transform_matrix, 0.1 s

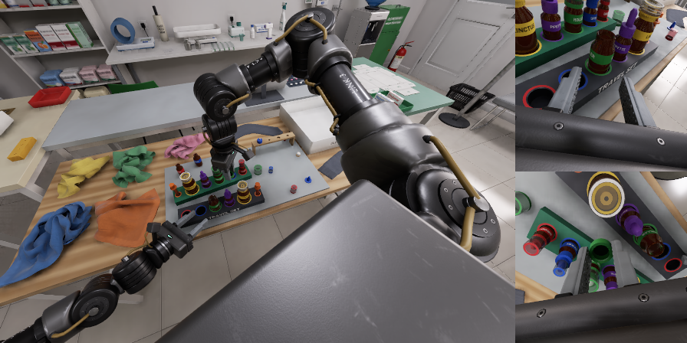R 480 -188 154, 0 0 -100, -64 77 0, 27. L 430 -23 77, 37 -88 -31, -92 -38 0, 48. Base. Head -36 51. Camera 112 -45 636, 51 -37 -78, -59 -81 0
right matrix: -0.769 -0.640 0.001 0.480 -0.640 0.769 0.000 -0.188 -0.001 0.000 -1.000 0.154; gripper: 0.027
left matrix: 0.119 -0.923 0.365 0.430 -0.284 -0.384 -0.879 -0.023 0.952 0.001 -0.308 0.077; gripper: 0.048
base: 0.000 0.000 0.000
head: -0.627 0.890

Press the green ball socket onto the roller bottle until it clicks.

right matrix: -0.566 -0.824 0.001 0.469 -0.824 0.566 -0.001 -0.128 0.000 -0.002 -1.000 0.152; gripper: 0.017
left matrix: 0.119 -0.923 0.365 0.430 -0.283 -0.384 -0.879 -0.023 0.952 0.001 -0.307 0.077
